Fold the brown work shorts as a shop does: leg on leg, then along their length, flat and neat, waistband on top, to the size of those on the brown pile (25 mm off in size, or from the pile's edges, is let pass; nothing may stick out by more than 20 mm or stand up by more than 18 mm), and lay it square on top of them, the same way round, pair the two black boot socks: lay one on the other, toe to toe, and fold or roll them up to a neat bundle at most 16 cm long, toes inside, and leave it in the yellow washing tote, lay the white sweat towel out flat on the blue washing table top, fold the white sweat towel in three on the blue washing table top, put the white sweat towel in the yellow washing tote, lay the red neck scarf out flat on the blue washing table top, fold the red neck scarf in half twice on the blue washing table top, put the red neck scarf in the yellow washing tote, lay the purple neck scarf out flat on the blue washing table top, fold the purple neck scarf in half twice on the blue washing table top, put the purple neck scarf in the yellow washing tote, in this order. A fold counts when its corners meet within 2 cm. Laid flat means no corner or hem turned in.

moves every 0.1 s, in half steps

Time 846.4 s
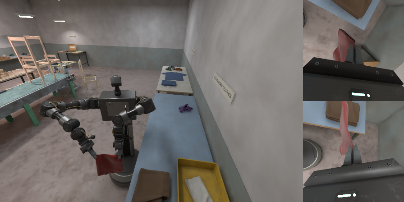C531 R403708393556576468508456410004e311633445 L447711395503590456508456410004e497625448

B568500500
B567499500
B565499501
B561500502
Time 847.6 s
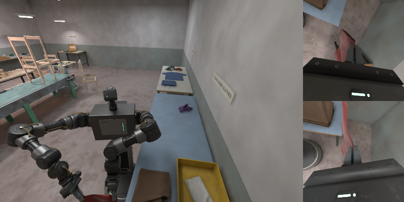C531 R409708331556576468508456410004e317633379 L453711333503590457508456410004e503625384

B508500501
B503500503
B502500509
B504500518
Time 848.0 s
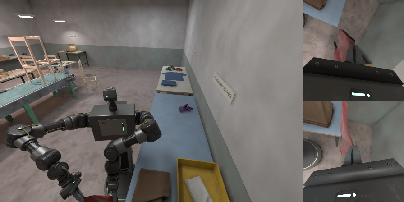C531 R411708330557576469510456411004e318633376 L455711333504590456509456411004e504625382

B506500526
R506502497 L506502497 B508500534
B510500541
R504500499 L504500499500498500500 B512500547
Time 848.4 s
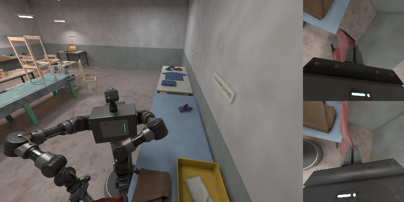C531 R429708325560576475519456412004e329633363 L471711333509590457519456412004e513625387

B514500554
B516501561
B518501566
L504502501 B519501569
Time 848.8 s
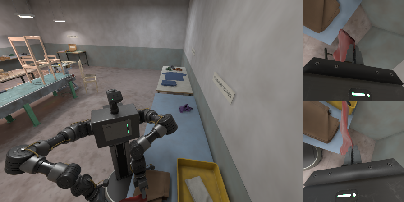C531 R458708321563576487535456417004e353633341 L499711337517590460536456418004e529625398

R504500501 B519501573
B520501577
B521501581
L500498502 B522502584
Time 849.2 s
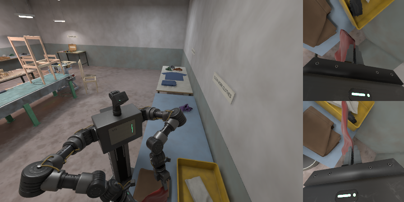C531 R496708325565576502554456428004e387633320 L531711350526590465554456428004e546625415

B522502585
L504500501 B522502583
B522502580
B522502582
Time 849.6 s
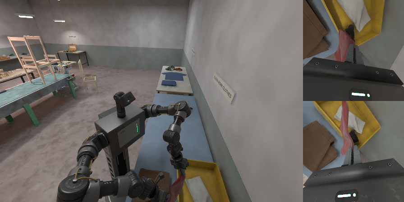C531 R534708339562576518570456444004e431633306 L563711372534590473570456444004e560625439

B520501577
B520501575
B519501572
B518501568
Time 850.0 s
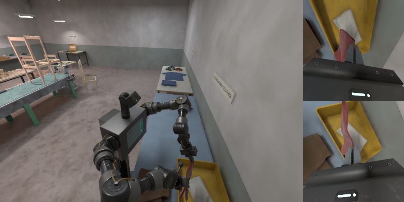C531 R563708358557576531581456460004e470633304 L584711396539590481581456461004e567625462

L498498500 B516501563
B515501556
B513501548
R496498499 L496498499 B511501542
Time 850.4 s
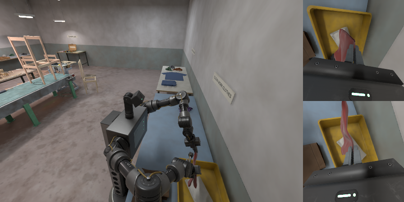C531 R582708376551576540586456474004e501633308 L596711417542590487586456474004e569625480

B509501535
L498500498 B507501526
R498498498 B505501518
B503500510
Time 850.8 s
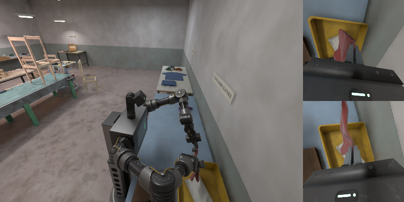C531 R589708385548576543588456480004e515633312 L600711427543590490588456481004e568625489

R497498496 L497498496
hold
R498500498
hold
